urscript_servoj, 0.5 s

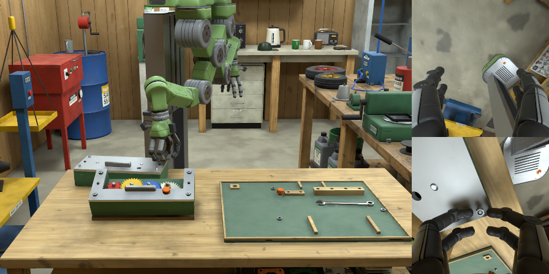R joints 99 -54 81 82 134 139 -49, 66 -471 930, 12 -2 -99, 20 98 0, 20, tips 18 -18 131, 18 18 130, -18 18 130, -18 -18 130. L joints 92 -55 86 85 68 -158 107, 69 468 978, 0 0 -100, 66 -76 0, 126, tips 18 74 147, 18 -74 147, -18 -74 147, -18 74 147. Torso joints 762. Base. Camera 633 -1850 1498, -28 91 -31, 96 29 0
servoj([1.7326, -0.9479, 1.4087, 1.4388, 2.3400, 2.4272, -0.8506]) # right
rq_move(214) # right
set_thumb([0.018, -0.018, 0.131]) # right
set_index([0.018, 0.018, 0.130]) # right
set_middle([-0.018, 0.018, 0.130]) # right
set_ring([-0.018, -0.018, 0.130]) # right
servoj([1.6076, -0.9565, 1.5041, 1.4831, 1.1930, -2.7530, 1.8722]) # left
rq_move(0) # left
set_thumb([0.018, 0.074, 0.147]) # left
set_index([0.018, -0.074, 0.147]) # left
set_middle([-0.018, -0.074, 0.147]) # left
set_ring([-0.018, 0.074, 0.147]) # left
set_torso([0.762])
set_base([0.000, 0.000, 0.0000])

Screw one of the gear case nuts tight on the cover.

servoj([1.7092, -0.9594, 1.4922, 1.3372, 2.1516, 2.5938, -2.0508]) # right
rq_move(235) # right
set_thumb([0.018, -0.012, 0.131]) # right
set_index([0.018, 0.013, 0.130]) # right
set_middle([-0.018, 0.013, 0.130]) # right
set_ring([-0.018, -0.013, 0.130]) # right
servoj([1.6075, -0.9513, 1.4983, 1.4891, 1.2071, -2.7686, 1.8863]) # left
set_base([0.000, 0.000, 0.0001])
